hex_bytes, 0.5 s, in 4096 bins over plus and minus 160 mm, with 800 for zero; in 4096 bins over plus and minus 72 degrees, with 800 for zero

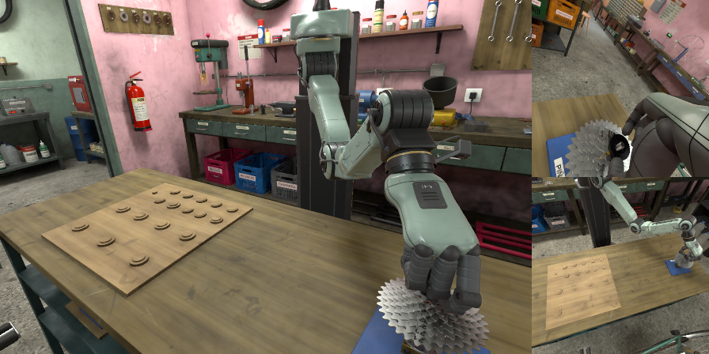R 217 310 319, -1 100 -2, -3 -2 -100, 25, tips 22 26 129, 22 87 130, 8 53 87, -13 49 78. Base. Camera 450, -2 37 93, 100 5 0

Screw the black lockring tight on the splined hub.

80D81F80180081835FC8C8008008008008008008097FD80D800800800800800800
